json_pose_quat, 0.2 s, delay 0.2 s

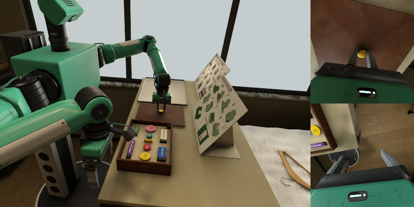R 405 -394 1033, 0 0 -100, 9 -100 0, 110. L 483 247 849, 0 0 -100, -99 -11 0, 27. Base. Camera 608 -749 1469, -14 86 -49, 98 19 4
{"right": {"position": [0.405, -0.394, 1.033], "rotation": [0.001, -0.999, -0.046, -0.002], "gripper": 0.110}, "left": {"position": [0.483, 0.247, 0.849], "rotation": [0.001, 0.744, -0.668, 0.001], "gripper": 0.027}, "base": [0.000, 0.000, 0.000]}

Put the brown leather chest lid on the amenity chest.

{"left": {"position": [0.483, 0.245, 0.863], "rotation": [0.000, 0.742, -0.670, 0.001], "gripper": 0.000}}
